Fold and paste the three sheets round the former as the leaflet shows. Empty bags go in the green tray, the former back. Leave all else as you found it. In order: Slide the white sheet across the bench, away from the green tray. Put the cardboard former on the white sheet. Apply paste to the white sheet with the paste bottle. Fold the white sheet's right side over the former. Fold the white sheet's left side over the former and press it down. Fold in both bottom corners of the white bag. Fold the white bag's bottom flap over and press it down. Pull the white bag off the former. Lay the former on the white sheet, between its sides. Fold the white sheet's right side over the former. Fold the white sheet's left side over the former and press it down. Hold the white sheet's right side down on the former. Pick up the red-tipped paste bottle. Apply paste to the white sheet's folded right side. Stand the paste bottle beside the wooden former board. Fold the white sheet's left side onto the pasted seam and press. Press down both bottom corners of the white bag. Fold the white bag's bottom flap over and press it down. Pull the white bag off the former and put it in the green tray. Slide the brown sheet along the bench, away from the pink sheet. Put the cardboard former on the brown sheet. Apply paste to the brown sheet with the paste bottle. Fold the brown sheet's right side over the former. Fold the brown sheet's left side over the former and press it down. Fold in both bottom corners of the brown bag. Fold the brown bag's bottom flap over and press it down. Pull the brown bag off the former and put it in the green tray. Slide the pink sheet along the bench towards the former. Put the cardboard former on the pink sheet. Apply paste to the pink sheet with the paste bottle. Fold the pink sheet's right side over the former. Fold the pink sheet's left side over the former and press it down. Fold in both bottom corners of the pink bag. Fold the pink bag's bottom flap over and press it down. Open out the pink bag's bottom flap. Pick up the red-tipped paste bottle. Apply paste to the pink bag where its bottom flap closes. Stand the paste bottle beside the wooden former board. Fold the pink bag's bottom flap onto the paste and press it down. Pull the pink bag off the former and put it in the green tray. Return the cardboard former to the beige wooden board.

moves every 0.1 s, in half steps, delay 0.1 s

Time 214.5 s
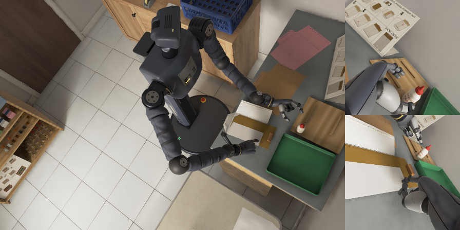C564 R503910357509600503593491535000t533578594i529610621m506540564r490538559l478538555e423813318 L569889392548534419414500449068t515494624i523411625m506411625r490459566l479461560e478874482

L525538459
Ri498493502 L522532462
L519522467
L515516474t500497500i501502500m500502500
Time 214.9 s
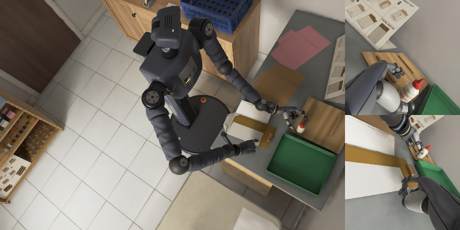C564 R504910357509600504593491535000t533578594i529610621m506540564r490538559l478538555e423813318 L575898382548534419414500449068t515494624i523411625m506412625r490459566l479461560e483870469

L509510482t500495500i501504500m500505500
L504504491t500495500i500504500m500505500
Lt500495500i500505500m500505500
Lt500495500i500505500m500505500
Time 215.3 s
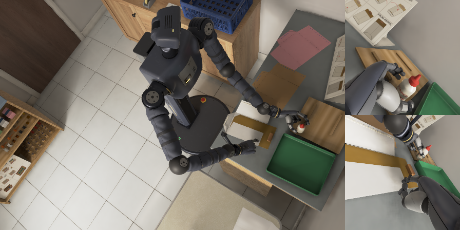C564 R504910357509600504593491535000t533578594i529610621m506540564r490538559l478538555e423813318 L576899379548534419414500449060t515490624i524414625m506416625r490459566l479461560e484869466

Li500505500m500505500
Lt499496500i500505500m500505500
Lt499496500i500505500m500505500
Lt500496500i500505500m500505500
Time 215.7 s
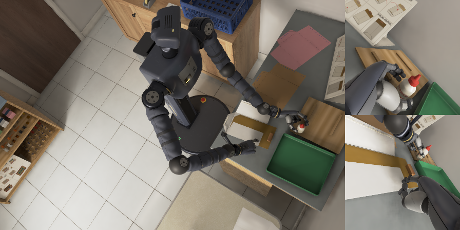C564 R504910357509600504593491535000t533578594i529610621m506540564r490538559l478538555e423813318 L576899379548534419414499449048t515485624i524421626m506422626r490459566l479461560e484869466

Lt500496500i500505500m500505500
Lt500496500i500505500m500505500
Ri499493503 Lt500496500i500505500m500505500
Lt500496500i500505500m500505500
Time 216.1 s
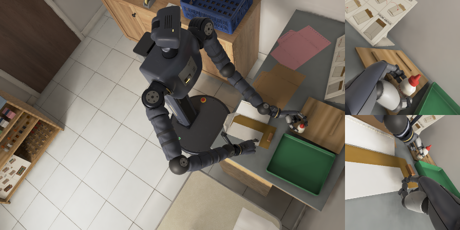C564 R504910357509600504593491535000t533578594i529610621m506540564r490538559l478538555e423813318 L576899379548534419414499449039t515481624i524427626m506428626r490459566l479461560e484869466

Lt500501500i500506500m500503500
Lt500501500i500503500m500500499
Lt500494499m500502499
Lt501488498i499502499m500504498r500500497l500500498
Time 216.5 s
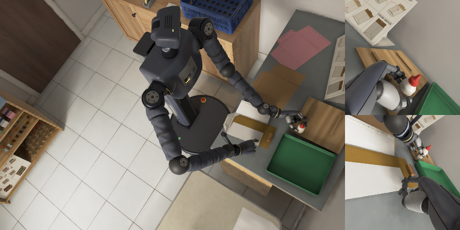C564 R504910357509600504593491535000t533578594i529610622m506540564r490538559l478538555e423813318 L576899379548534419414499449036t515482625i524432626m506431626r490459566l479461560e484869466

Lt501485497i499504498m500506498l501500497
Lt501487498
Ri499494502 Li499506499m500507499r500500497l501499497
hold
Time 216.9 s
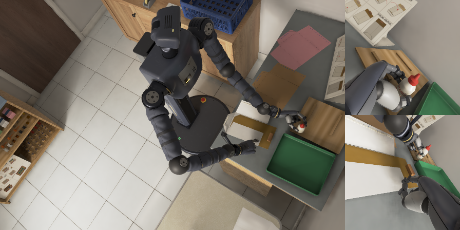C564 R504910357509600504593491535000t533578594i529610622m506540564r490538559l478538555e423813318 L576899379548534419414499449033t515479624i524431625m506431625r490459563l479461557e484869466

Lm500507498r500500497l500500498
Li500506499r499500497l500500498
L501496498
L500484500503502499500r500499497l500499498
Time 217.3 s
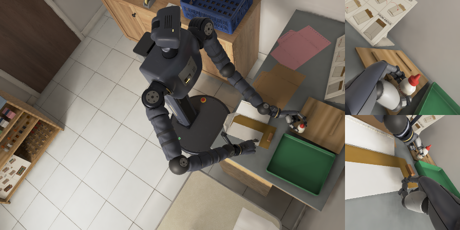C564 R504910357509600504593491535000t533578594i529610622m506540564r490538559l478538555e423813318 L576899379548534419414500449033t515479624i524431626m507431625r490460559l479460554e484869466

Ri498493501 L496468503508504497500
L491458509518508491500
L484454514530514484500i499505499r499499499l500499499e514506547
L475454519545520478500e528502565
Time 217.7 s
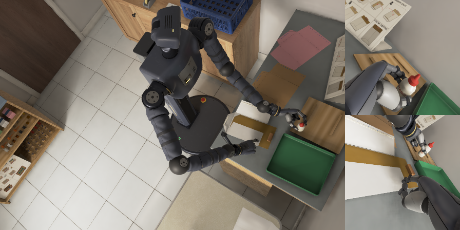C564 R504910357509600504593491535000t533578594i529610621m506540564r490538559l478538555e423813318 L575893380546538420413506452033t515479624i524432626m507431625r490459557l479459552e483870470

Ri499494502 L467456521553522475500e531498567
L464458522557524475500r500499499l500500499e535494564
Ri499494503 L462460521558526473500e539488560
L465458521558526473500e542480555
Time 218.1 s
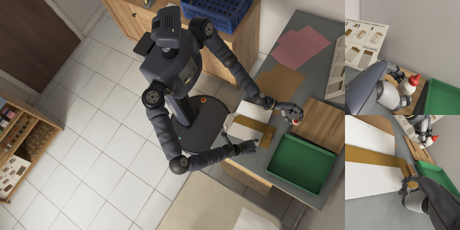C564 R504910357508600504593491535000t533578594i529610620m506540564r490538559l478538555e423813318 L567883386543562434410539479033t515479624i524432626m507431625r490458556l478458551e492869487

L465458521558526473500e546474547
Ri498492503 L465458521558526473500e549472540
L466464519556526472500e548470533
L470470516556526472500e547468526
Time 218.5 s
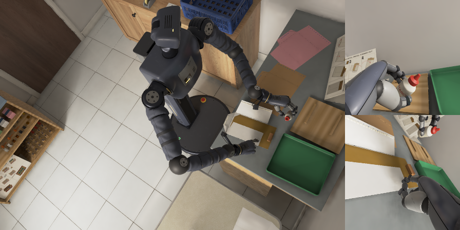C564 R504910357509600504593491535000t533578594i529610621m506540564r490538559l478538555e423813318 L560876391545576454418556513033t515479624i524432626m507432625r490457556l478459551e499865495

L473480513555526471500e542468519
L478496509554526469500e538470514
L484508505554526469500
L487514503552526468500
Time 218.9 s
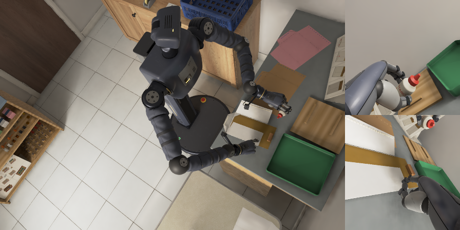C564 R504910357509600504593491535000t533578594i529610621m506540564r490538559l478538555e423813318 L553872396559579481441558557033t515479624i524432626m507432625r490457556l478459551e510857500

L486518502553528466500
L486518502553528466500
L487518504552528468500e528474503
L487520504552528468500e527474500
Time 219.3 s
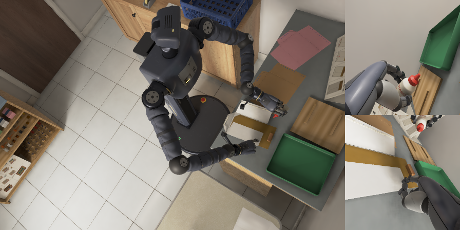C564 R504910357509600504593491535000t533578594i529610621m506540564r490538559l478538555e423813318 L550875397575566497469539587033t515479624i524432626m507432625r490457556l478459551e516852500

Ri499493503 L487520504552528468500e523476498
L486520506552528468500e520478496
L487520507552526468500e521480495
Ri499494502 L487522507550526467500e519480494
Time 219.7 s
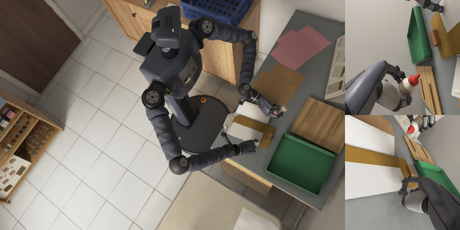C564 R504910357509600504593491535000t533578594i529610622m506540564r490538559l478538555e423813318 L548879399589545502496505600033t515479625i524432626m507432625r490457556l478459551e520847499

Ri499493502 L490520506548526471500
L490516506542522474500
Ri499494502 L493512505530516481500
Ri499493502 L497506501515508492500
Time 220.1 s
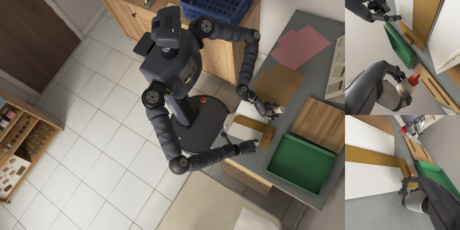C564 R504910357509600504593491535000t533578594i529610622m506540564r490538559l478538555e423813318 L546882400597526498510473596033t515479625i524431626m507432625r490457556l478459551e523844498

hold
hold
Ri499494502 L502512501
L503526504
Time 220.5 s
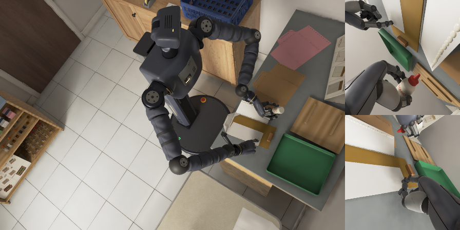C564 R504910357509600504593491535000t533578594i529610621m506540564r490538559l478538555e423813318 L545882400597523496512467594033t515479625i524431626m507432625r490457556l478459551e523844498

Ri498494502 L503534508
L504536509
L506536510
L506534510
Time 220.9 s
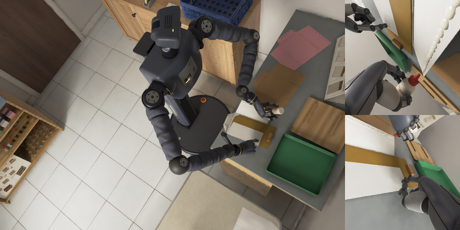C564 R504910357509600504593491535000t533578594i529610621m506540564r490538559l478538555e423813318 L546889402597523496512467594033t515479625i524431626m507432625r490457556l478459551e521846499

L504532509
L504530506e497504501
L500526504
L498520504
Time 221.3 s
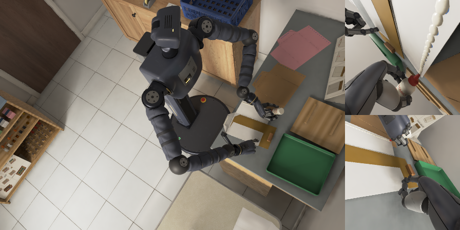C564 R504910357509600504593491535000t533578594i529610621m506540564r490538559l478538555e423813318 L547897404597523496512467594033t515479625i524431626m507432625r490457556l478459551e520848500

L493514505
L488508505
Ri499493502 L482506509
L479502510
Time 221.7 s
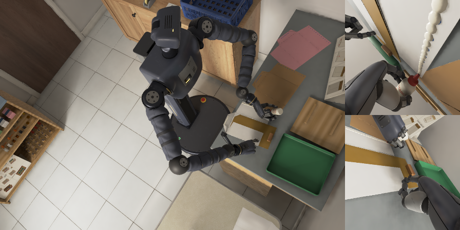C564 R504910357509600504593491535000t533578594i529610621m506540564r490538559l478538555e423813318 L545899405597523496512467594033t515479625i524432626m507431625r490457556l478459551e519849500

L479500512
L479502512
L477502511
L477500511
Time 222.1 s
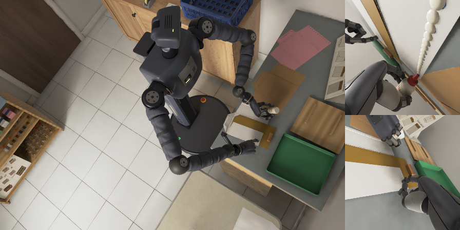C564 R504910357509600504593491535000t533578594i529610621m506540564r490538559l478538555e423813318 L540899407597523496512467594033t515479624i524432626m507431625r490457556l478459551e517850503

L479502512
L477502511
Ri499493503 L477502511e496502504
L479500512e498502504
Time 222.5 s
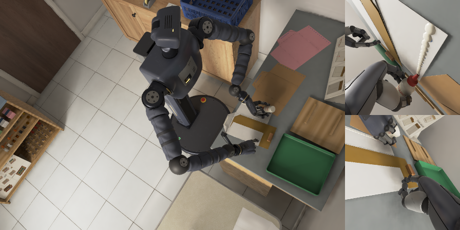C564 R504910357509600504593491535000t533578594i529610621m506540564r490538559l478538555e423813318 L535899410597523496512467594033t515479624i524432626m507431625r490457556l478459551e516851504

L479500512e495504506
L479502512
L477500511
L477500511
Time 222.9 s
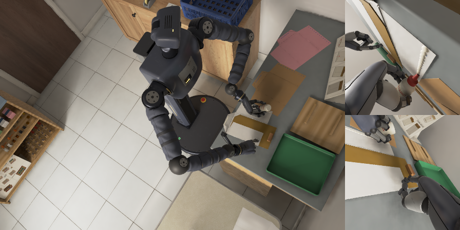C564 R504910357509600504593491535000t533578594i529610622m506540564r490538559l478538555e423813318 L530899413597523496512467594033t515479624i524432626m507431625r490457556l478459551e514851506

L479500512
L479502512
L479502512
L477500511
